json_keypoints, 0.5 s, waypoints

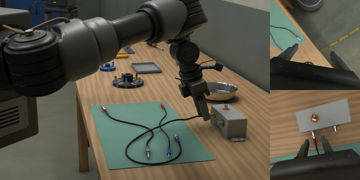R 692 -264 45, 25 -21 -95, -65 -76 -1, 41. L 572 221 257, 0 0 -100, 0 100 0, 110. Camera -447 -901 510, 75 60 -29, 62 -78 0
{"right": {"points": [661.8, -239.6, 158.2, 711.6, -241.2, 44.9, 672.4, -287.4, 44.6]}, "left": {"points": [571.6, 221.1, 377.3, 571.6, 286.1, 257.3, 571.5, 156.1, 257.4]}}

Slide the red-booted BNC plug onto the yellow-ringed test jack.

{"right": {"points": [650.8, -229.1, 200.9, 700.4, -230.8, 87.5, 661.2, -276.9, 87.2]}, "left": {"points": [571.8, 221.0, 377.3, 571.9, 286.0, 257.3, 571.8, 156.0, 257.3]}}
